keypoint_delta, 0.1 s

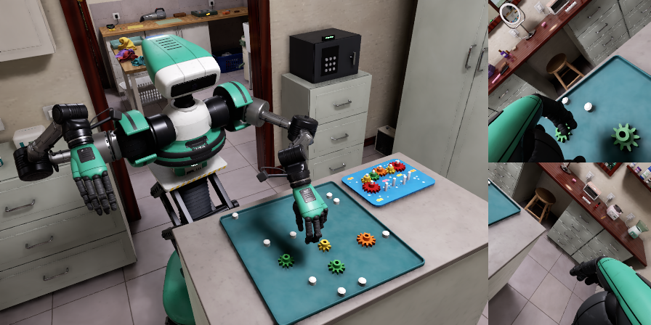R -393 517 722, -1 100 0, 50 0 -87, 96, tips 15 -12 123, 21 106 124, 4 106 125, -13 107 122, -28 104 102. L 122 697 734, 0 100 -1, -36 1 93, 36, tips 15 -21 124, 24 -72 125, 6 -72 125, -10 -40 66, -21 -39 59. Base. Camera 1665, -4 52 85, 100 7 0

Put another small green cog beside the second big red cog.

R500500500 L459518483503501497496501504t500500500i500500500m500500499r500500500l500500500 B500500500
